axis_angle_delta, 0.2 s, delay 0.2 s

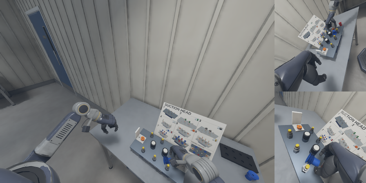R 416 -119 123, -3 17 -99, 98 20 0, 26, tips 15 18 124, 15 75 125, 7 43 74, -10 40 66, -22 39 60. L 423 273 242, 0 0 -100, -50 87 0, 22, tips 15 -21 124, 15 -73 125, 6 -43 74, -10 -40 66, -21 -39 60. Base. Camera 119 23 766, 82 21 -54, 25 -97 0

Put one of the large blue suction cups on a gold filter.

right position: 0.0 0.2 -1.0; rotation: -0.06 0.12 0.99 0.5; gripper: 2.6; thumb: 0.0 0.0 0.0; middle: 0.0 0.0 0.0; little: 0.0 0.0 0.0
left position: 0.0 0.0 0.0; rotation: 0.78 -0.63 -0.02 0.1; gripper: 2.2; thumb: 0.0 0.0 0.0; index: 0.0 0.0 0.0; middle: 0.0 0.0 0.0; ring: 0.0 0.0 0.0; little: 0.0 0.0 0.0
base: 0.0 0.0 0.0
